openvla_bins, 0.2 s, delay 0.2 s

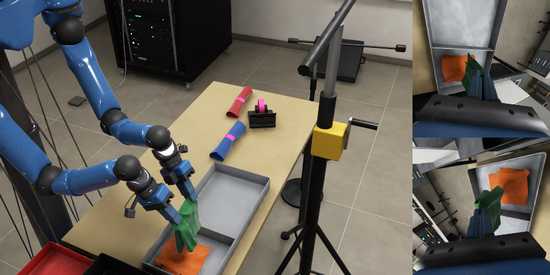R -92 248 1276, 58 73 37, -71 23 67, 3. L -48 189 1348, 44 85 29, 74 -17 -65, 7. Base. Camera 1165, -6 -80 -60

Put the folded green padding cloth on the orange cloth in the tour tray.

136 138 120 128 128 128 0 137 138 120 128 128 128 14 128 128 128
